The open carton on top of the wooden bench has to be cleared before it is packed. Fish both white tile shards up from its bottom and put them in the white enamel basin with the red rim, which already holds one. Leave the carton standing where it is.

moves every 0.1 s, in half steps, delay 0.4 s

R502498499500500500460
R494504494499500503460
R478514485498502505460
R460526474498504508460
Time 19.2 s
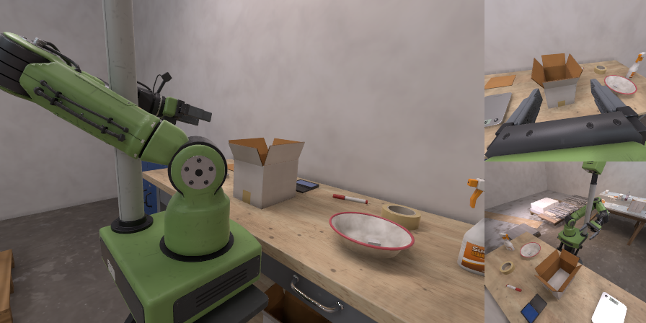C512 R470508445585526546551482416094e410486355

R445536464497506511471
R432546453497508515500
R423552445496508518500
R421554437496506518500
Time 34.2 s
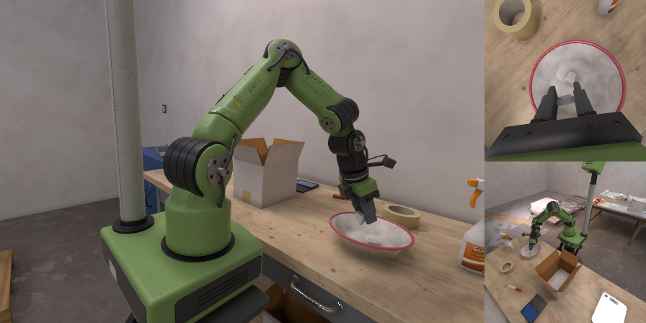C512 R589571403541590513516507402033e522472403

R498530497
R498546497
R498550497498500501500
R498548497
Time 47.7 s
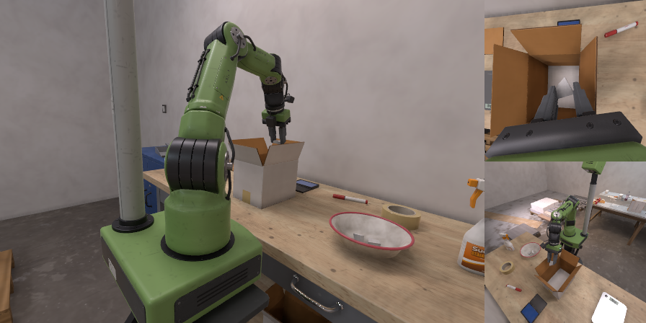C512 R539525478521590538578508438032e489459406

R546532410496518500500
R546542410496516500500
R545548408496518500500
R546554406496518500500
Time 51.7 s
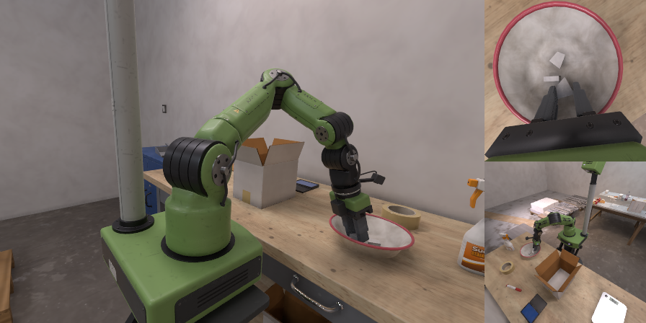C512 R581583395534594503529492405032e523487417

hold
hold
hold
R499482498
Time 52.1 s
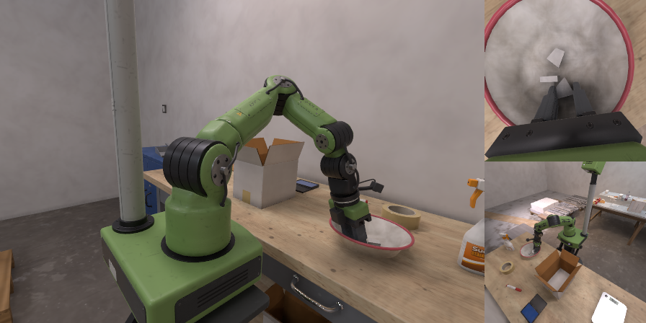C512 R581586395534594503529492405041e524489418

R499462498
R499438498502502499500
R499422498502502499540e469450485
R497408499503504501540e460442481
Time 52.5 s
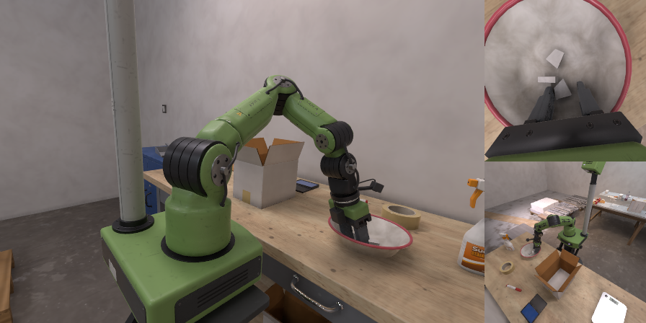C512 R581585395534594503529492405046e524488418

R495398503504506500540e453436474
R489398504508514498540e445434467
R483406507511520499533e441442469
R477436508512524500500e450460480
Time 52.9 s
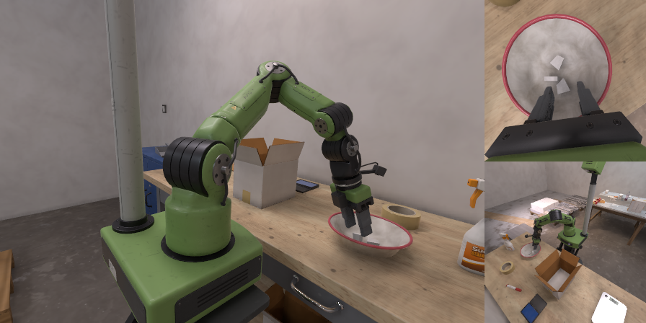C512 R581570395534594503528493404046e517477414

R476466511511524499500
R476488511509520500500
R478496510507516501500
R484498504504512500500
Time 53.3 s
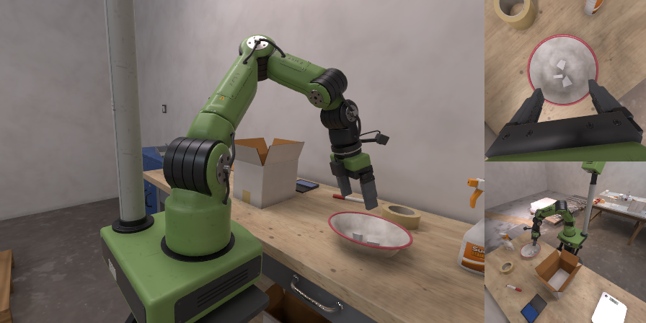C512 R578552397536593505515500401094e506466408

R489500501502508499500
hold
hold
hold
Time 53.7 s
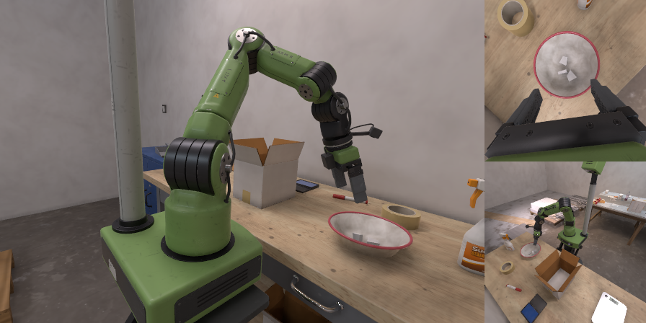C512 R573551399537593505502505400094e501463408

hold
hold
hold
hold
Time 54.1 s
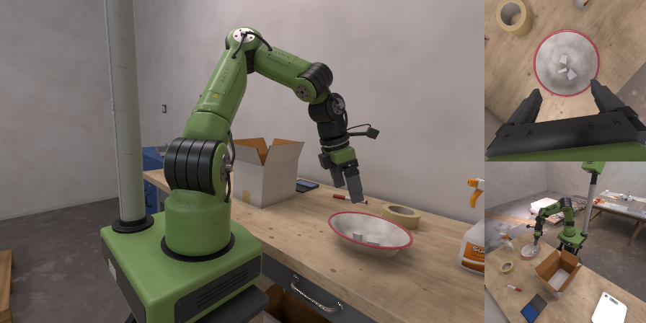C512 R573551399537593505502505400094e500464409

hold
hold
hold
hold
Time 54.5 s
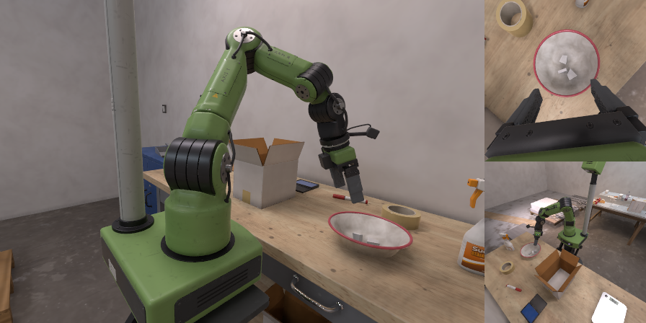C512 R573551399537593505502505400094e500464409

hold
hold
hold
hold
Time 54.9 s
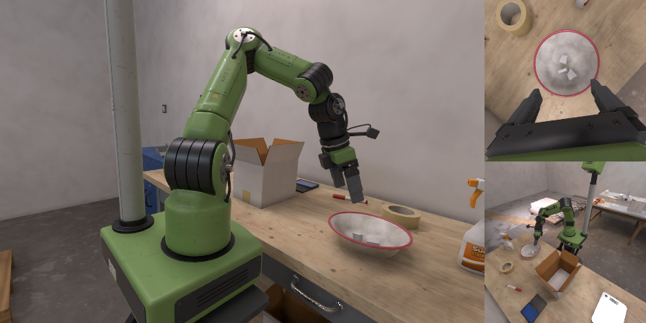C512 R573551399537593505502505400094e500464409

done
